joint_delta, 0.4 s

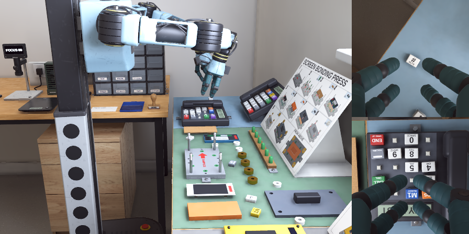R joints 83 7 -95 76 102 -87 -15, 412 39 116, -31 4 -95, 13 99 0, 6, tips 19 -11 131, 19 11 131, -19 11 131, -19 -11 131. L joints 95 68 -111 116 -113 72 -8, 474 315 109, 26 14 -95, 48 -88 0, 25, tips 19 21 131, 19 -20 131, -19 -21 130, -19 21 130. Torso joints 714. Base. Camera 110 -1344 501, 12 94 -33, 99 -13 -2

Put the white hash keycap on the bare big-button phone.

R603649568690591412565501t500500500i500500500r500500500 L441361508324549588963496t500498500i500501500m500502500r500499500
